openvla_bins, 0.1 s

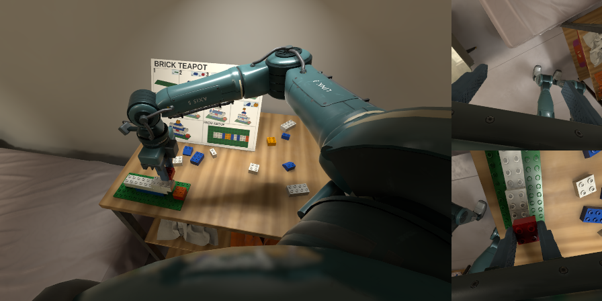R -166 59 549, 0 70 72, 12 -71 69, 31. L -548 157 193, 0 69 72, 78 -45 44, 110. Base. Head -39 46. Camera 545, 0 -69 -72

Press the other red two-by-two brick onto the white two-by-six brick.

114 128 129 129 130 131 1 128 128 128 128 128 128 255 128 128 128 128 128
